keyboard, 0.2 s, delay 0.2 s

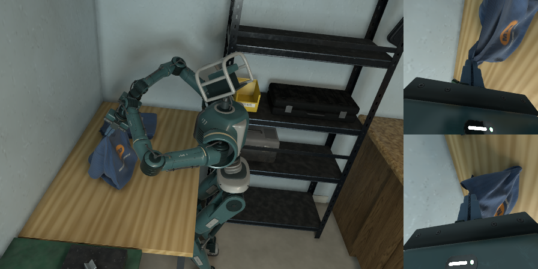R -342 916 1510, -52 85 8, 85 52 -5, 3. L -358 891 1290, -53 84 12, 85 53 -4, 2. Base. Camera 2025, 5 55 83, 100 -9 0

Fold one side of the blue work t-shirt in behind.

R> d29 r3 s2 i1 l3 x1 L> d31 r2 s1 l3 x2
